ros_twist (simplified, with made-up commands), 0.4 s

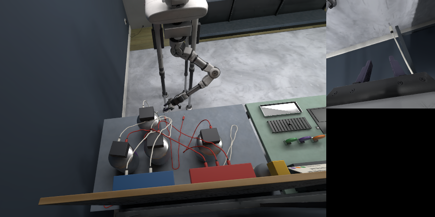R 458 -169 599, -9 -72 -69, 99 -12 0, 48. Base. Camera 1307 -138 1910, -54 -3 -84, 8 99 -9

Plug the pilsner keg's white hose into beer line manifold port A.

twist: {linear: {x: 0.070, y: 0.045, z: -0.181}, angular: {x: -0.53, y: 0.00, z: 0.52}}
gripper: {position: 0.048}
cmd_vel: {linear: {x: 0.000, y: 0.000}, angular: {z: 0.000}}
